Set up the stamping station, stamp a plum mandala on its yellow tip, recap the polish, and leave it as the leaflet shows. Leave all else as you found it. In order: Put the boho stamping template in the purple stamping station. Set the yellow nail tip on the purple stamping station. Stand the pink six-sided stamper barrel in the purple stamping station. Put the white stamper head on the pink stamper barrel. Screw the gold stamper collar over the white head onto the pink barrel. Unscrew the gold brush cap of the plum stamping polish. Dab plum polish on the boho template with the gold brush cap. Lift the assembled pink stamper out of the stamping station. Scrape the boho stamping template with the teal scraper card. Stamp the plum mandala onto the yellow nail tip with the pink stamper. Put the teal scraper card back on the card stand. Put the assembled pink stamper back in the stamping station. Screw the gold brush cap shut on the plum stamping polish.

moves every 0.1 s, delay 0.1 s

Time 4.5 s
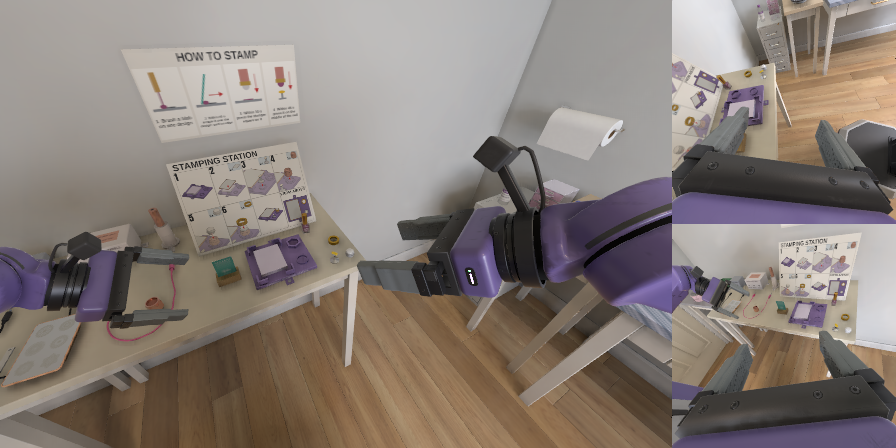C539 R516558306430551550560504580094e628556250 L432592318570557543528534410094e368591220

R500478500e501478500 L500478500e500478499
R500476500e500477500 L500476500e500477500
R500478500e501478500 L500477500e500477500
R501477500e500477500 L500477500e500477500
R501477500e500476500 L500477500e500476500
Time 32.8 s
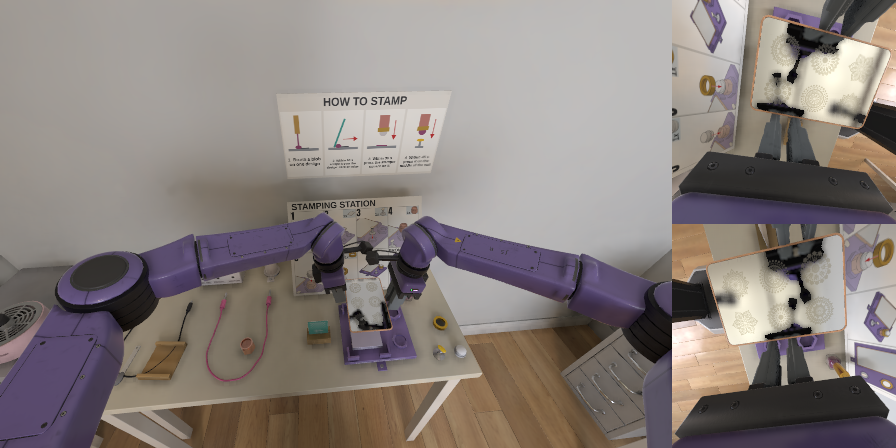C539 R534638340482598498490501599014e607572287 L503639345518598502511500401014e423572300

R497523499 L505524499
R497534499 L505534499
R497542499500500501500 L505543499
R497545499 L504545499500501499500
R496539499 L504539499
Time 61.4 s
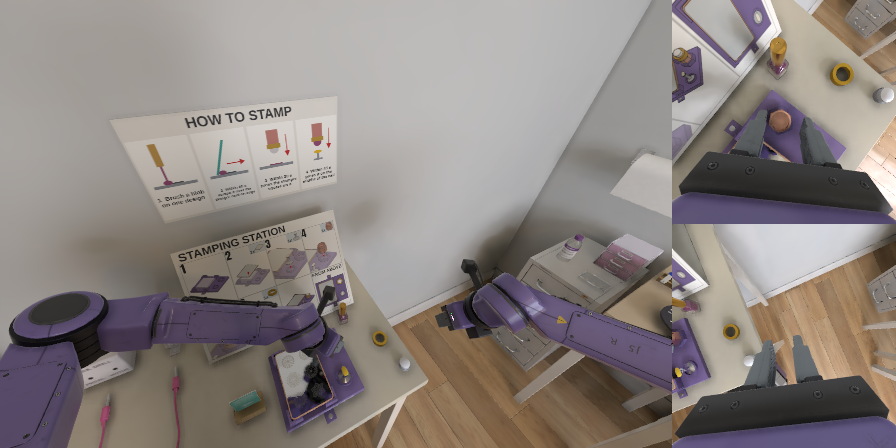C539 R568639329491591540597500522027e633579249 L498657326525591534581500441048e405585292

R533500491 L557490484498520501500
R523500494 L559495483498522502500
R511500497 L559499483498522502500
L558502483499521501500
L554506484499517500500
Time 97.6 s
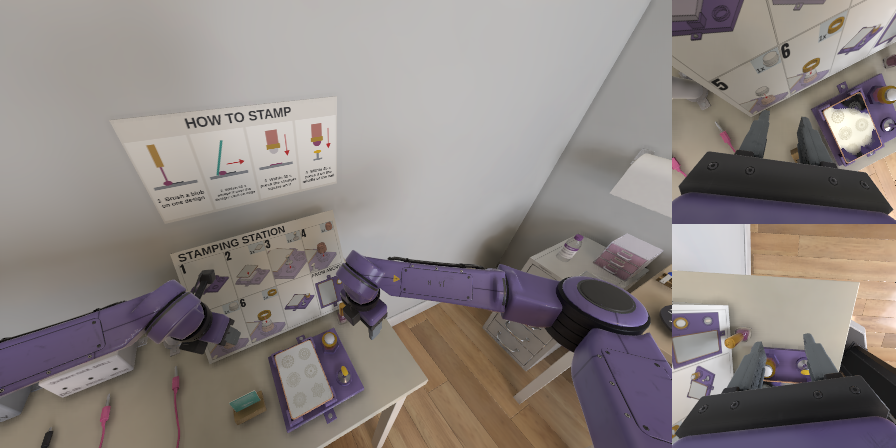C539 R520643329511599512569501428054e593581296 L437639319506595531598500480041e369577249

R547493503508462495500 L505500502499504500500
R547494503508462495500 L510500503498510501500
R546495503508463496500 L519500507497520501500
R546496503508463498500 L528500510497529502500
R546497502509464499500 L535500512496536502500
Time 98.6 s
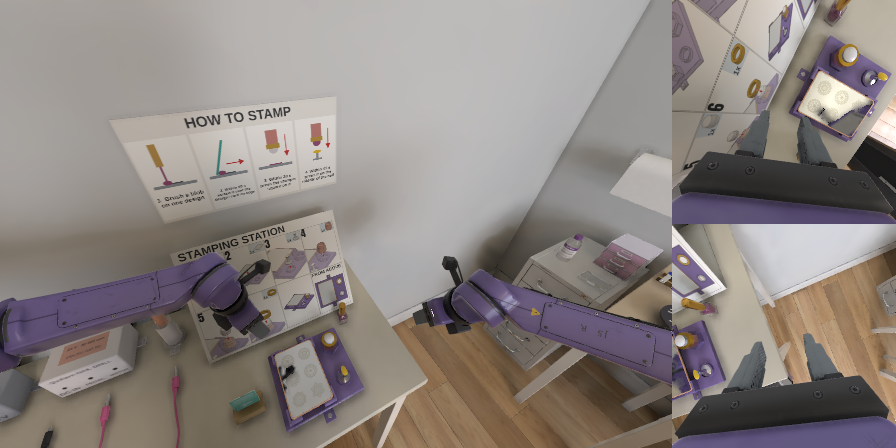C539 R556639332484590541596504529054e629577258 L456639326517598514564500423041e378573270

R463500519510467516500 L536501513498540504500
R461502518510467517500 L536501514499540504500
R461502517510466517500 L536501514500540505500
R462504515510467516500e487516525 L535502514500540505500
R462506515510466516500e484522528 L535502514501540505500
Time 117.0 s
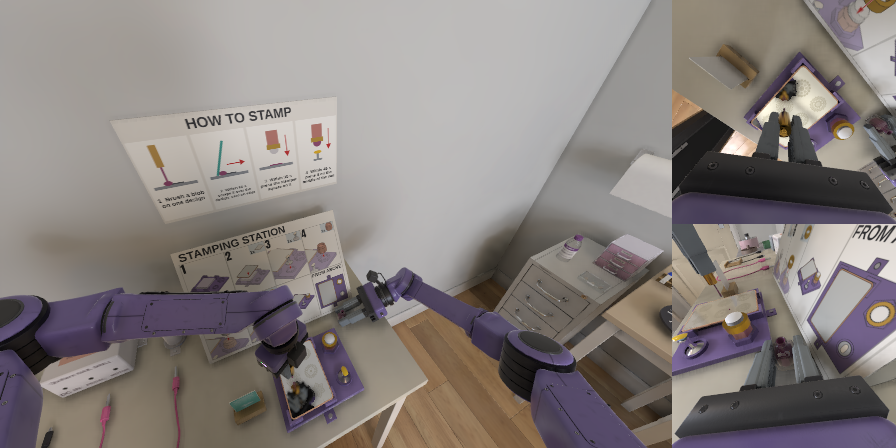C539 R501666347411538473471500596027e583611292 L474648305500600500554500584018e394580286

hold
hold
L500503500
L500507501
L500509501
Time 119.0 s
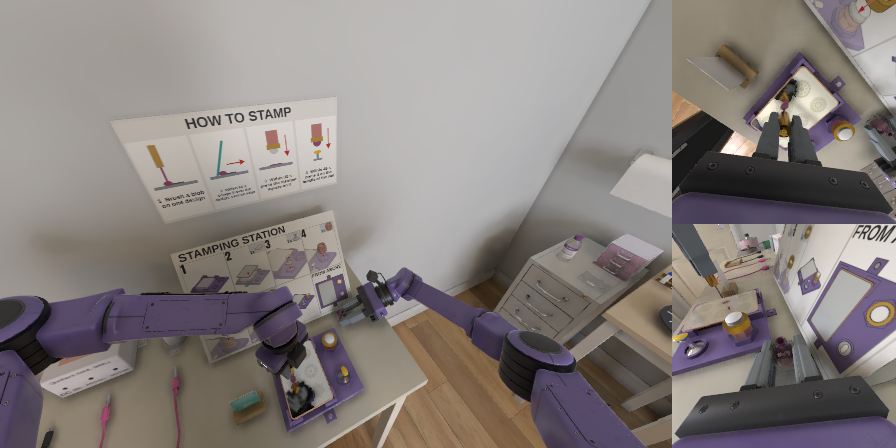C539 R501666347411538473471500596027e583611292 L474649305500600500554500584018e394580286

hold
hold
hold
hold
hold
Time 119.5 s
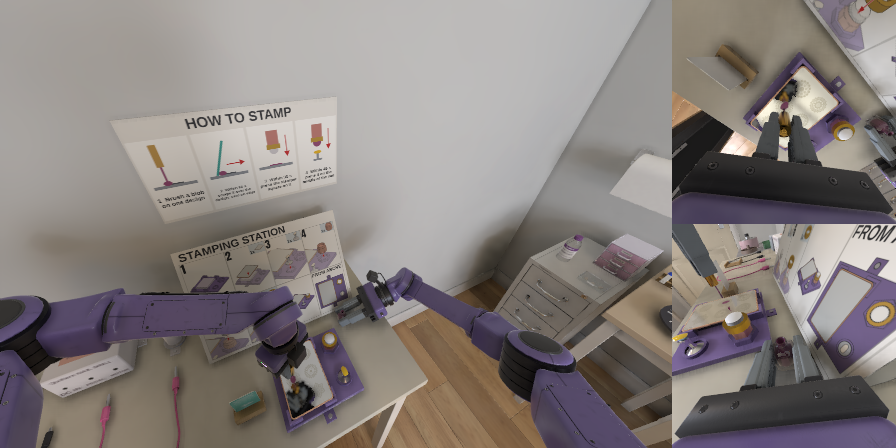C539 R501666347411538473471500596027e583611292 L474649306500600500553500584018e394580286

hold
hold
hold
hold
hold
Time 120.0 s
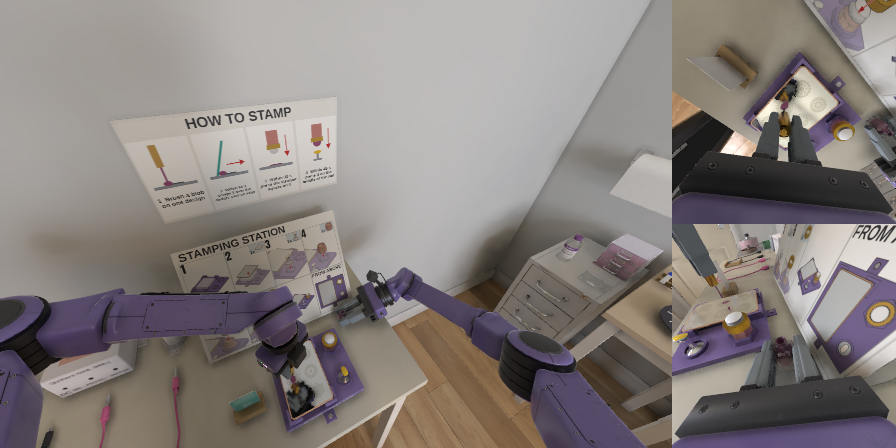C539 R501666347411538473471500596027e583611292 L474649305500600500553500584018e394580286

hold
hold
hold
L503495505500497500500
L507490511500493500500
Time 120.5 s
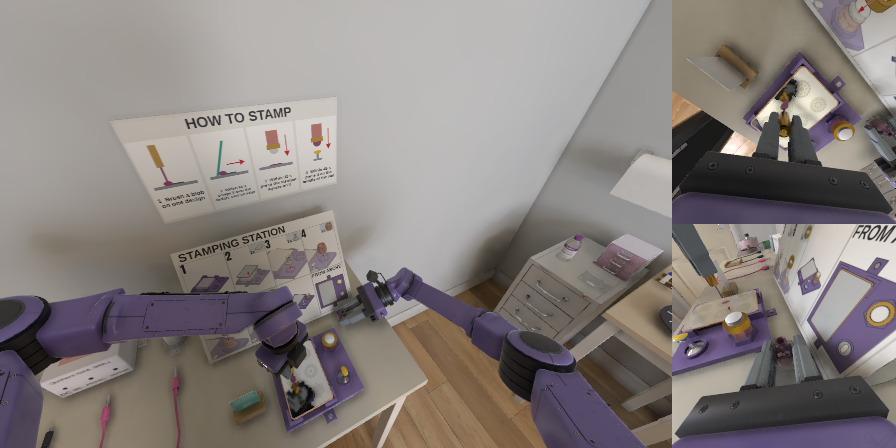C539 R501666347411538473471500596027e583611292 L474649305500600500553500584018e394580286

L516483522500486500500
L523479532500480500500
L530479541500476500500
L534482546500474499500
L536486549500473499500
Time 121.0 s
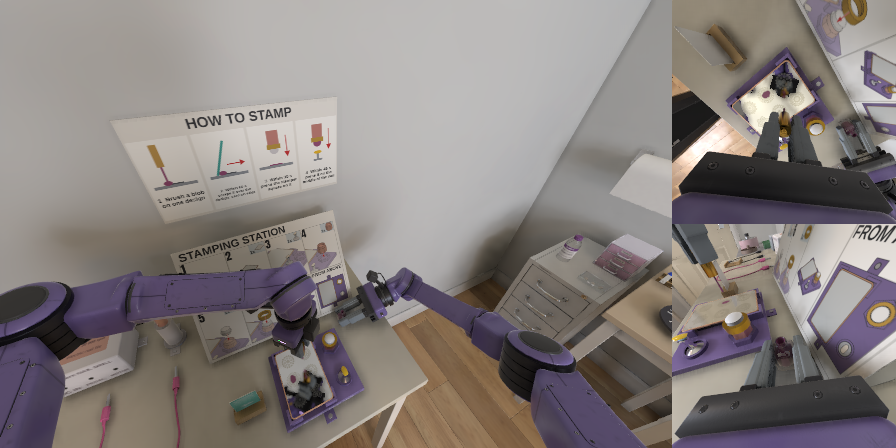C539 R501666347411538473471500596027e583611292 L481642316500600500534500594018e401578291

L536489550501472499500
L536493550501472499500
L536495549501473499500
L531499544501480499500
L525502535501488499500
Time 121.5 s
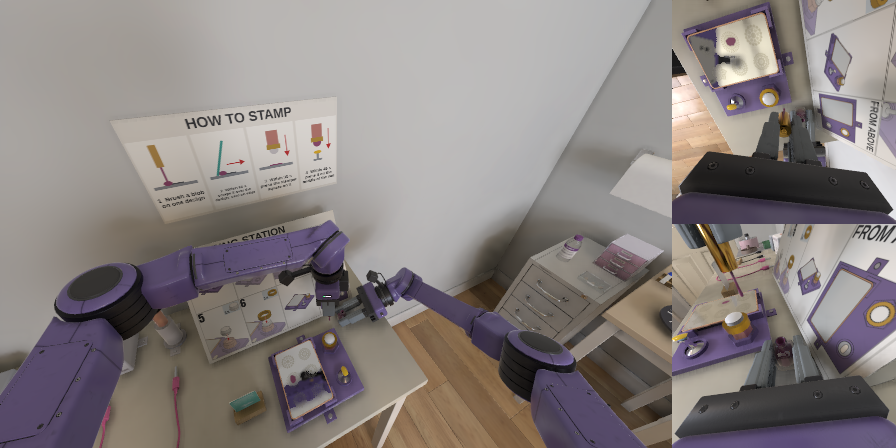C539 R501666347411538473471500596027e583611292 L497637337501600499493501600018e422578300

L515507522
L507510511
L501510504501500500500
hold
L500503500
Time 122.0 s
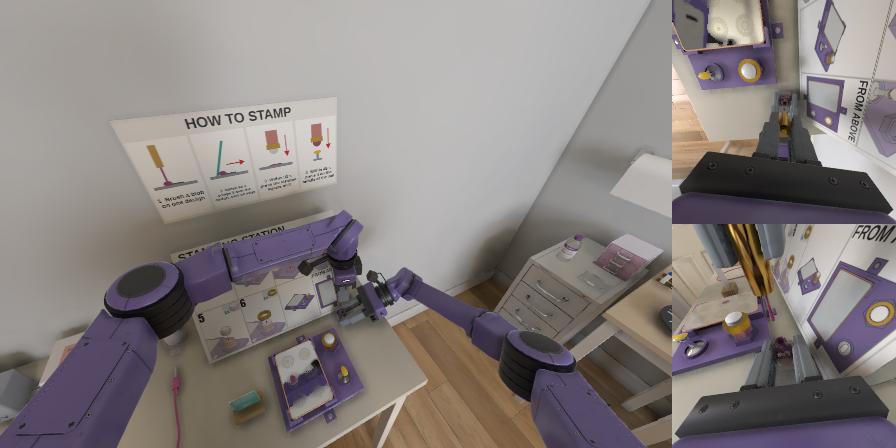C539 R501666347411538473471500596027e583611292 L503640347502600500482500598018e432580301

hold
hold
hold
hold
L501505500500500501500
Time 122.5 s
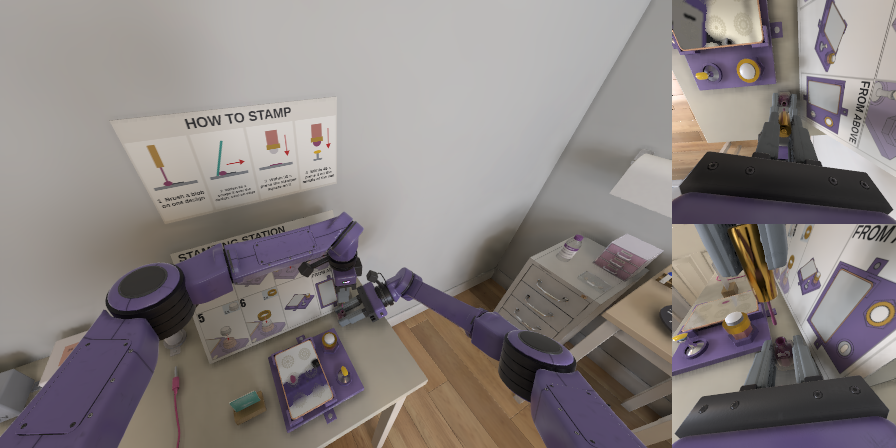C539 R501666347411537473471500596027e583611292 L504641347502600500482500598018e432580301

L502510500
L502516500
L502518501500500501500
L501519501
L500519500
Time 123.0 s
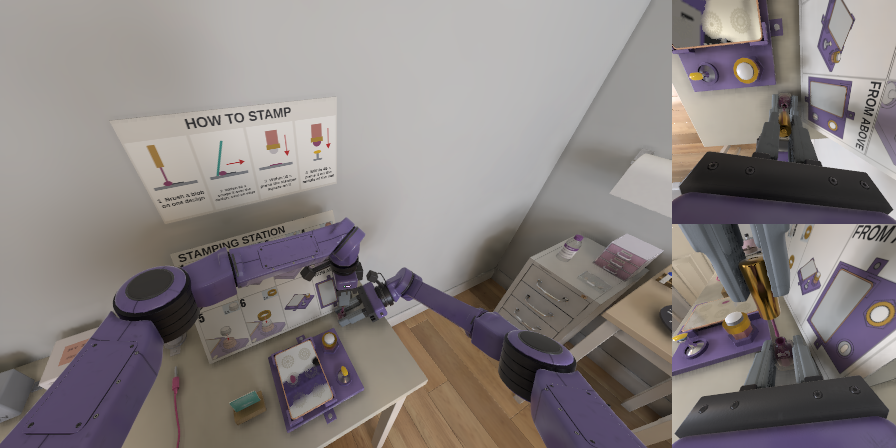C539 R501666347411537473471500596027e582611292 L504645347500600500482500598018e434582301

L500517500
L500515500
L500510500
L500506500
hold
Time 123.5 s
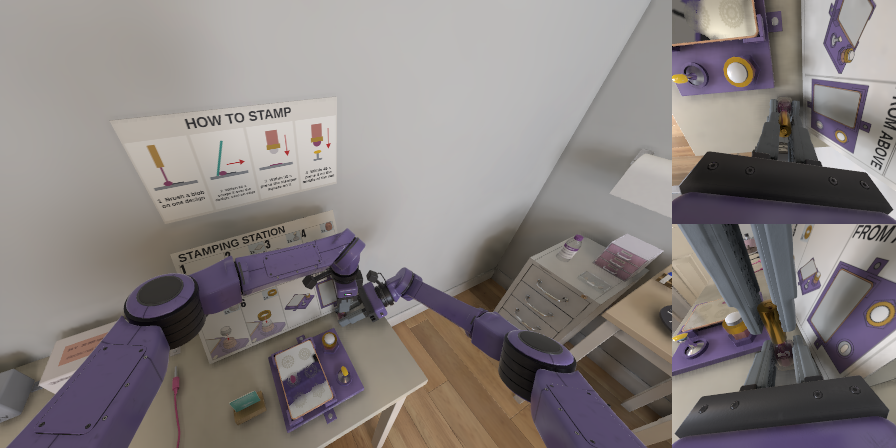C539 R501666347411538473471500596027e583611292 L504653347500600500482500598018e435586301

hold
hold
hold
hold
L499500499
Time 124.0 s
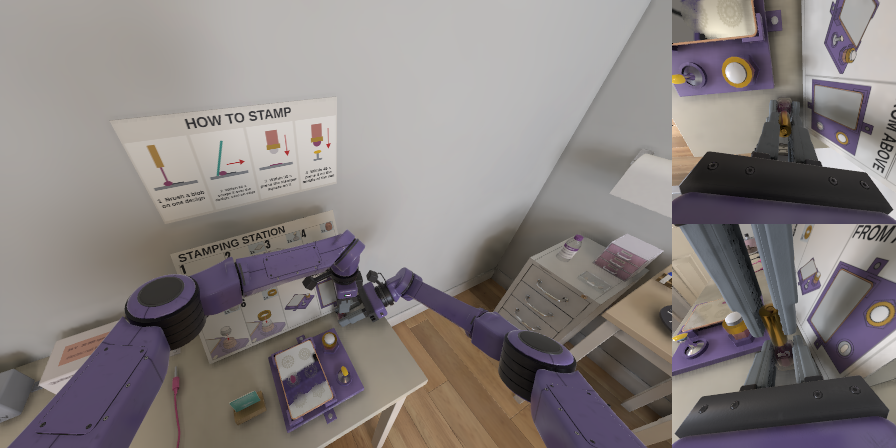C539 R501666347411538473471500596027e583611292 L504653348500600500482500598018e435586301

L498501499
L498502500
L499503500
L499503500
L500504500
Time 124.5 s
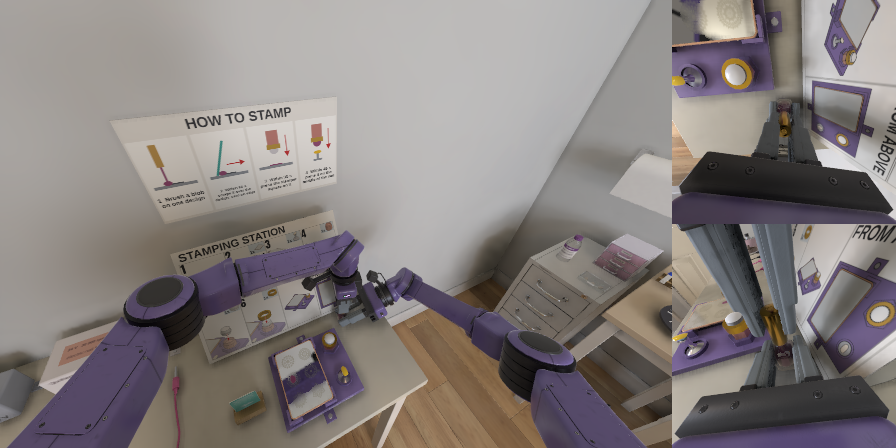C539 R501666347411538473471500596027e583611292 L504654347500600500482500598018e435587301

L500505500
L500506500
hold
hold
hold
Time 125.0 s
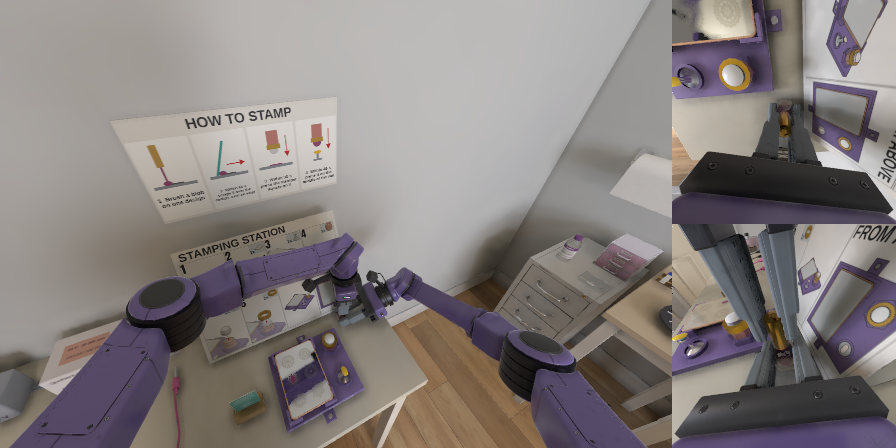C539 R501666347411538473471499596027e583611292 L504655347500600500482500598018e435588301

hold
L500502500500525500500
L500502500500550500500
L500502500500569500500
L500502500500573500500
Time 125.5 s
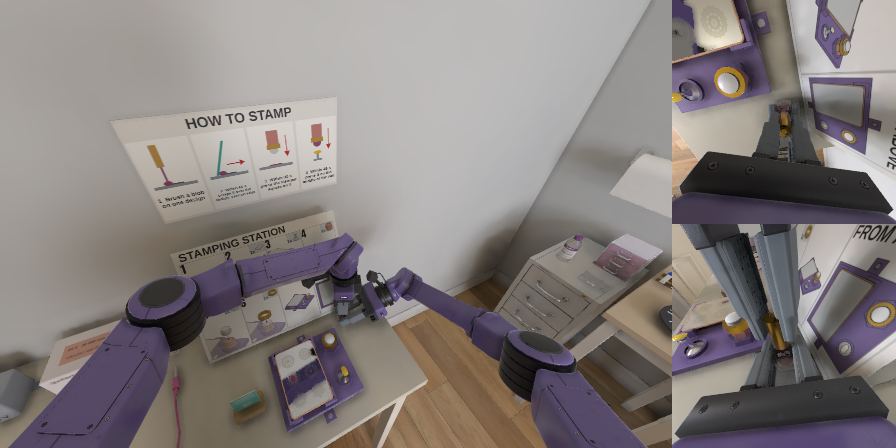C539 R501666347411538473471500596027e583611292 L504656348500600500506500600018e435587301

L500502499500574500500
L500502499500574500500
L500502499500574500500
L500502499500574500500
L500502499500574500500
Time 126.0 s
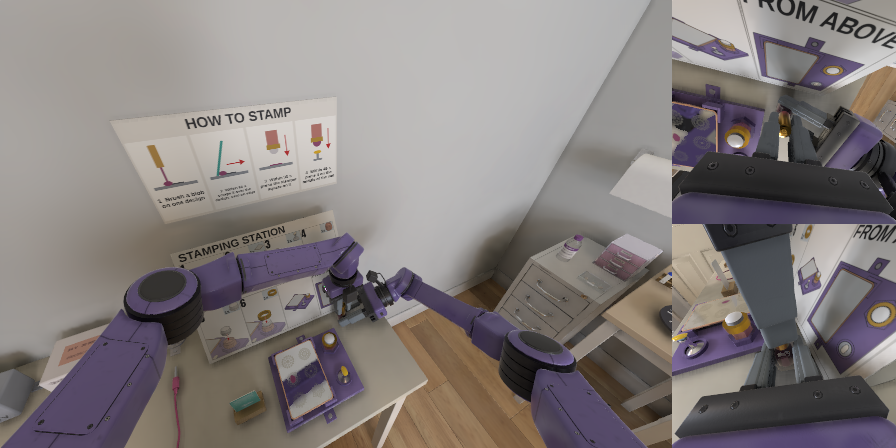C539 R501666347411538473471500596027e583611292 L504656348500600500592500539018e436582302

L500502499500574500500
L500502499500574500500
L499502499499575500500
L499502499499575500500
L499502499499574500500
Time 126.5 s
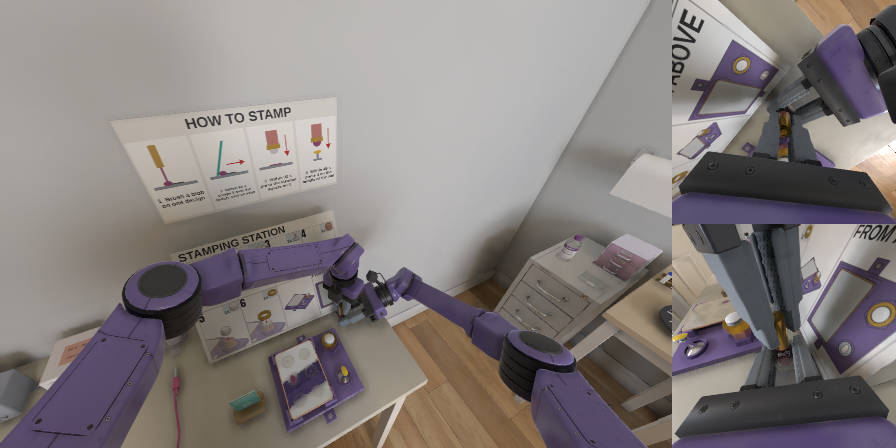C539 R501666347411538473471500596027e583611292 L504656348500600501575500434018e437579302

L499502499500574500500
L499502499500574500500
L499502499500574500500
L499502500499574501500
L499502500499574501500
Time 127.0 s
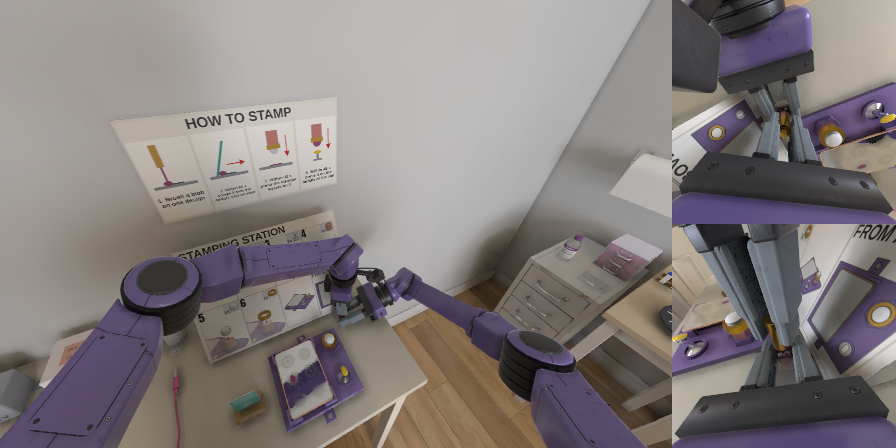C539 R501666347411538473471500596027e582611292 L504656348501600501474501403018e437577302

L499502500500574501500
L499502500500574500500
L499502500500571500500
L499502500500550501500
L499502500500526501500
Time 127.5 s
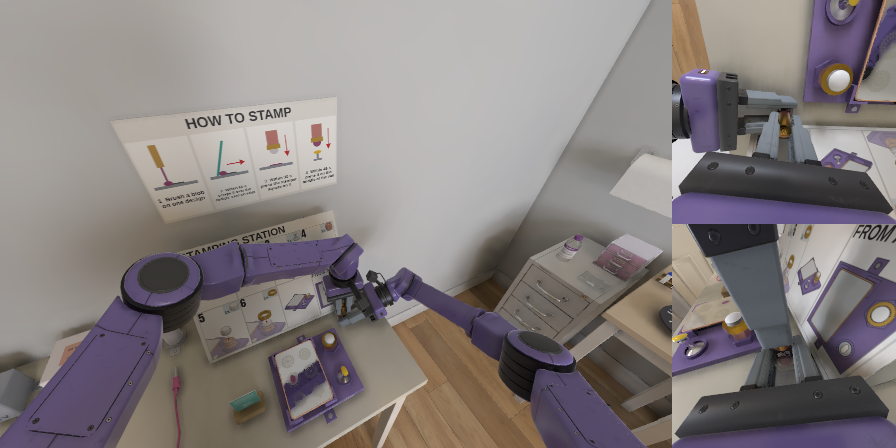C539 R501666347411538473471500596027e583611292 L504656347501600500402501480018e438575302

hold
hold
hold
hold
hold
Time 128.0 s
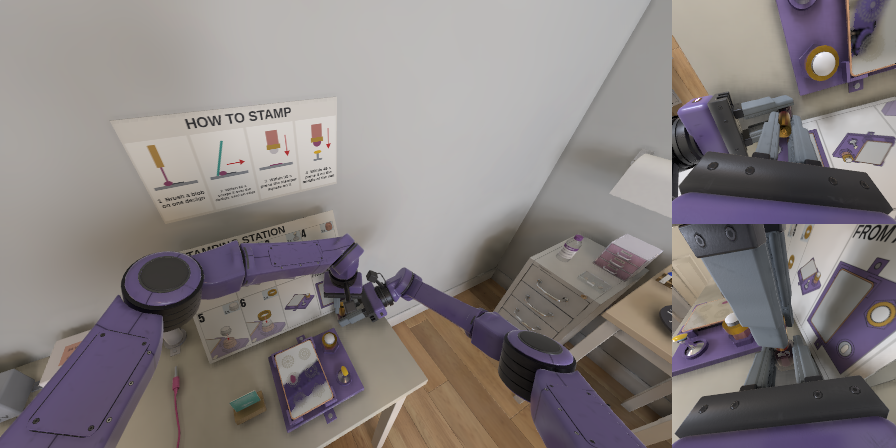C539 R501666347411538473471500596027e583611292 L504656347500600500400500503018e439574302

hold
hold
hold
hold
hold
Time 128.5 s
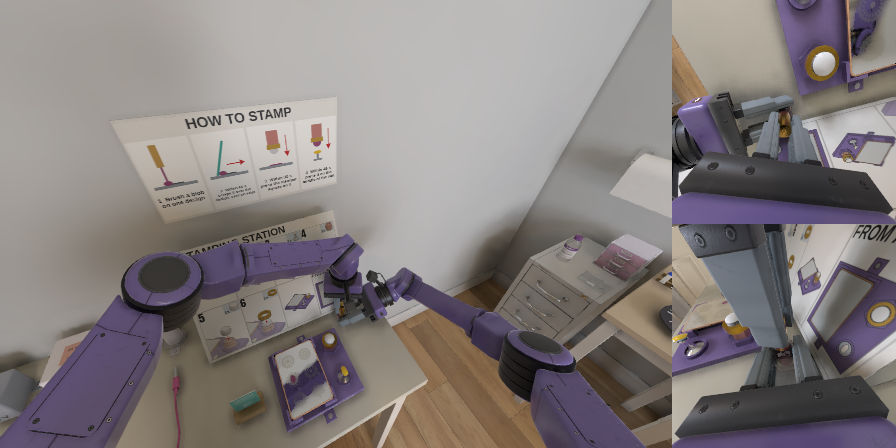C539 R501666347411538473471500596027e582611292 L504656347500600500400500503018e439574302

hold
hold
hold
hold
hold
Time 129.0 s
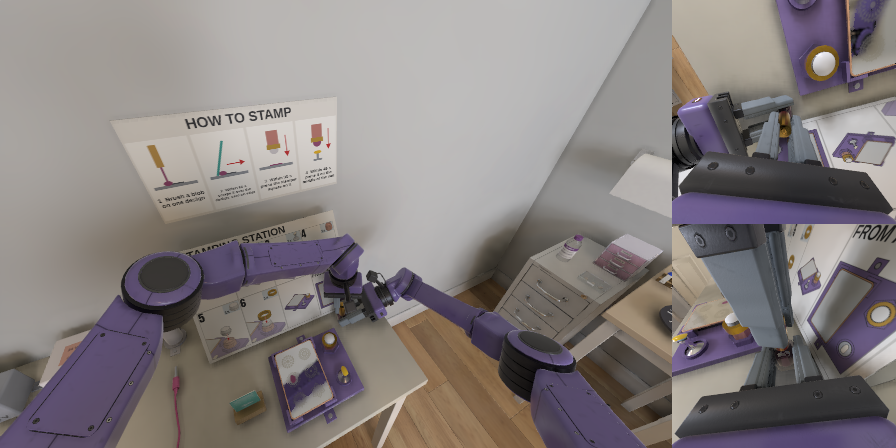C539 R501666347411538473471500596027e582611292 L504656347500600500400500503018e439574302

hold
hold
hold
hold
hold
